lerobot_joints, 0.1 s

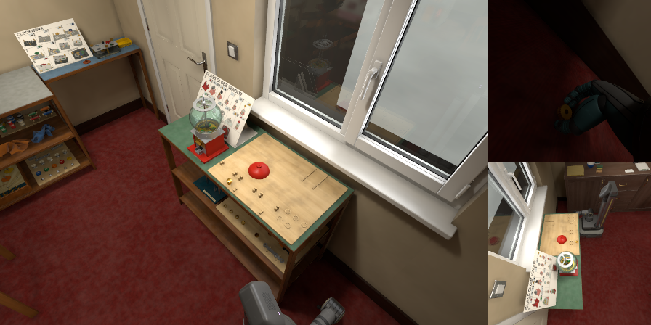R joints 2 91 -1 81 11 -29 -1, 503 -26 14, 0 -1 -100, 98 -20 0, 35, tips 13 15 104, 20 62 105, 5 63 105. Torso joints 21. Base. Camera -235 7 1920, 46 49 -74, 73 -68 0
{"j1.pos": 1.5, "j2.pos": 90.9, "j3.pos": -1.3, "j4.pos": 81.0, "j5.pos": 10.9, "j6.pos": -28.8, "j7.pos": -1.3, "grip.pos": 43, "thumb_x.pos": 13.1, "thumb_y.pos": 15.3, "thumb_z.pos": 104.2, "index_x.pos": 19.9, "index_y.pos": 62.4, "index_z.pos": 105.3, "middle_x.pos": 5.2, "middle_y.pos": 63.5, "middle_z.pos": 105.0, "t1.pos": 20.8, "forward.pos": 0.0, "left.pos": 0.0, "turn_left.pos": 0.0}

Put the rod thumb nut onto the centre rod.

{"j1.pos": 1.5, "j2.pos": 90.9, "j3.pos": -1.3, "j4.pos": 81.1, "j5.pos": 10.9, "j6.pos": -28.7, "j7.pos": -1.3, "grip.pos": 33, "thumb_x.pos": 13.1, "thumb_y.pos": 19.9, "thumb_z.pos": 104.2, "index_x.pos": 19.9, "index_y.pos": 57.3, "index_z.pos": 105.2, "middle_x.pos": 5.3, "middle_y.pos": 59.0, "middle_z.pos": 105.0, "t1.pos": 20.8, "forward.pos": 0.0, "left.pos": -0.2, "turn_left.pos": 0.0}
